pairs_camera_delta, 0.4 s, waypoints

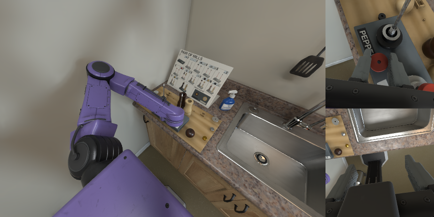R 480 -50 200, 0 66 75, 76 49 -43, 94. L 9 28 677, -20 -3 98, 95 -23 19, 33. Base. Head 41 49. Camera 603, 0 -66 -75

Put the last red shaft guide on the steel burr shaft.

R: position x=+0 y=+0 z=-1 | L: position x=-7 y=-129 z=-117 rotation rx=-0.1 ry=-0.4 rz=-0.1 grip=-33 | base forward=+0 left=+0 turn_left=+0.0
